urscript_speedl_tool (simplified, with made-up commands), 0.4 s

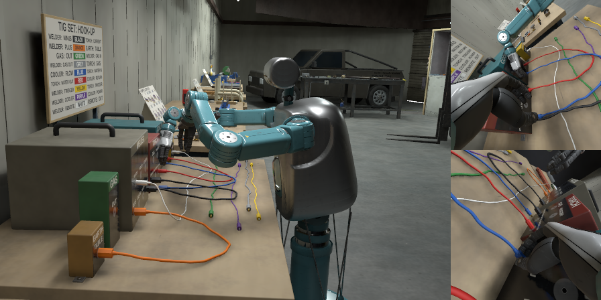R -265 467 1903, -20 98 1, -3 0 -100, 10, tips 17 33 124, 23 59 125, 7 58 125. L -142 347 1647, -8 100 0, 42 3 -91, 31, tips 15 -24 124, 24 -70 125, 6 -70 125. Base. Camera 1324, 1 21 98, 100 -3 0

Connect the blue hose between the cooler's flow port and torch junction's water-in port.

right: speedl(in_tool([0.008, 0.000, -0.002, 0.00, 0.00, 0.00]), a=5)
right: rq_move(254)
right: set_thumb([0.000, 0.000, 0.000])
right: set_index([0.000, 0.000, 0.000])
right: set_middle([0.000, 0.000, 0.000])
left: speedl(in_tool([0.000, 0.000, 0.000, 0.00, 0.00, 0.00]), a=5)
left: rq_move(174)
left: set_thumb([0.000, 0.000, 0.000])
left: set_index([0.000, 0.000, 0.000])
left: set_middle([0.000, 0.000, 0.000])
set_base([0.000, 0.000, 0.000])
